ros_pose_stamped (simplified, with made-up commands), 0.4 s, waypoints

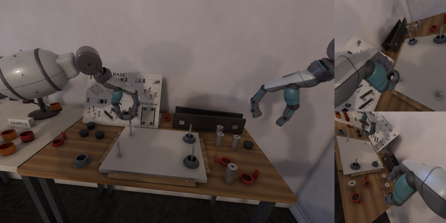R 843 -277 219, 0 0 -100, 53 85 0, 52, tips 21 22 153, 34 94 154, 9 94 154. L 773 265 139, -1 0 -100, -88 47 1, 34, tips 21 -31 153, 34 -86 155, 9 -85 154. Camera 282 -114 436, 85 32 -43, 38 -93 5
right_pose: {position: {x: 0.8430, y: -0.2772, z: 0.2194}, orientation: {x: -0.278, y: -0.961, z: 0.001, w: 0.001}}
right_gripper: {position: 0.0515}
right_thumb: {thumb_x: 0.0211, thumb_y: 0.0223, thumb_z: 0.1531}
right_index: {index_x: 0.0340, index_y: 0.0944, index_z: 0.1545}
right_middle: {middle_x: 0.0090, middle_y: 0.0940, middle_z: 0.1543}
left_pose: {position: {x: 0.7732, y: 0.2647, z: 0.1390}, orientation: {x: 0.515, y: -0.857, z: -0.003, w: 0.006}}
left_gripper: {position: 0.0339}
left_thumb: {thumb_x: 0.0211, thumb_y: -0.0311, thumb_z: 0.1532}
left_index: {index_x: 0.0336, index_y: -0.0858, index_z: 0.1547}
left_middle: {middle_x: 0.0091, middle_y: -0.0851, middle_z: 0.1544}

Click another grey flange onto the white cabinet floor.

right_pose: {position: {x: 0.8425, y: -0.2768, z: 0.2195}, orientation: {x: -0.278, y: -0.961, z: 0.000, w: 0.001}}
right_gripper: {position: 0.0514}
right_thumb: {thumb_x: 0.0212, thumb_y: 0.0223, thumb_z: 0.1531}
right_index: {index_x: 0.0340, index_y: 0.0945, index_z: 0.1545}
right_middle: {middle_x: 0.0090, middle_y: 0.0940, middle_z: 0.1542}
left_pose: {position: {x: 0.7833, y: 0.2581, z: 0.1378}, orientation: {x: 0.502, y: -0.865, z: -0.001, w: 0.002}}
left_gripper: {position: 0.0186}
left_thumb: {thumb_x: 0.0235, thumb_y: -0.0567, thumb_z: 0.1457}
left_index: {index_x: 0.0319, index_y: -0.0717, index_z: 0.1507}
left_middle: {middle_x: 0.0085, middle_y: -0.0730, middle_z: 0.1504}
